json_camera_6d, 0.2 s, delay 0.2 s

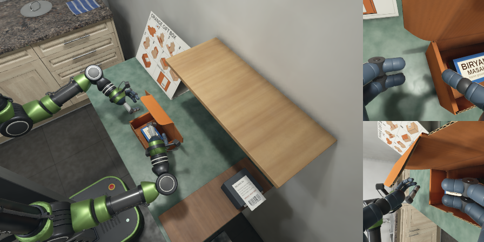R -96 34 845, -8 -57 82, 36 75 56, 46, tips 0 -32 130, 12 30 130, -12 31 130. L -210 -79 1008, 66 30 69, 26 77 -59, 46, tips 0 32 129, 12 -31 130, -12 -31 131. Base. Camera 925, 1 -53 -85
{"right": {"position": [-0.096, 0.034, 0.845], "rotation": [0.928, -0.342, -0.147, 0.363, 0.745, 0.559], "gripper": 0.046, "thumb": [0.000, -0.032, 0.130], "index": [0.012, 0.030, 0.130], "middle": [-0.012, 0.031, 0.130]}, "left": {"position": [-0.210, -0.079, 1.008], "rotation": [0.700, -0.569, -0.431, 0.262, 0.766, -0.587], "gripper": 0.046, "thumb": [0.000, 0.032, 0.129], "index": [0.012, -0.031, 0.130], "middle": [-0.012, -0.031, 0.131]}, "base": [0.000, 0.000, 0.000]}

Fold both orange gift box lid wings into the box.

{"right": {"position": [-0.069, 0.057, 0.835], "rotation": [0.778, -0.564, -0.276, 0.628, 0.692, 0.357], "gripper": 0.046, "thumb": [0.000, -0.033, 0.129], "index": [0.012, 0.031, 0.130], "middle": [-0.012, 0.031, 0.130]}, "left": {"position": [-0.196, -0.115, 1.007], "rotation": [0.717, -0.480, -0.506, 0.174, 0.826, -0.537], "gripper": 0.046, "thumb": [0.000, 0.032, 0.129], "index": [0.012, -0.031, 0.130], "middle": [-0.012, -0.031, 0.131]}, "base": [0.000, 0.000, 0.000]}
